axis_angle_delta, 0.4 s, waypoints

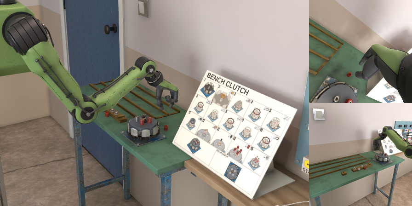R 607 -146 110, 1 0 -100, 100 3 1, 15, tips 15 26 124, 15 68 126, 6 43 74, -10 40 66. Base. Camera -249 -1584 844, 45 80 -40, 88 -48 1

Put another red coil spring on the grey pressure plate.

position: 0.0 -0.1 -8.7; rotation: -0.81 0.28 -0.51 0.1; gripper: 1.4; thumb: 0.0 0.0 0.1; index: 0.0 -0.1 0.0; middle: 0.0 0.0 0.0; ring: 0.0 0.0 0.0
base: 0.0 0.0 0.0
